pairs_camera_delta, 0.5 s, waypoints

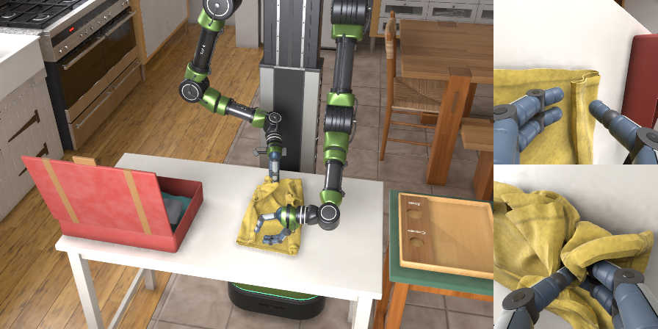R 108 67 2035, 1 99 10, 0 -10 99, 0, tips 0 -4 145, 12 3 146, -12 4 148. L 54 234 1780, -73 52 44, -66 -71 -25, 27, tips 0 23 146, 12 -21 147, -12 -21 147. Base. Camera 1232, -1 -83 -56

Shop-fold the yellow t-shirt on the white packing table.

R: position x=+0 y=+0 z=+0 thumb thumb_x=+0 thumb_y=+31 thumb_z=-21 index index_x=+0 index_y=-24 index_z=-14 middle middle_x=+0 middle_y=-28 middle_z=-16 | L: position x=+77 y=-42 z=-44 rotation rx=-5.9 ry=+17.1 rz=-29.6 grip=-1 thumb thumb_x=+0 thumb_y=+0 thumb_z=+0 index index_x=+0 index_y=+0 index_z=+0 middle middle_x=+0 middle_y=-1 middle_z=+0 | base forward=+0 left=+0 turn_left=+0.0
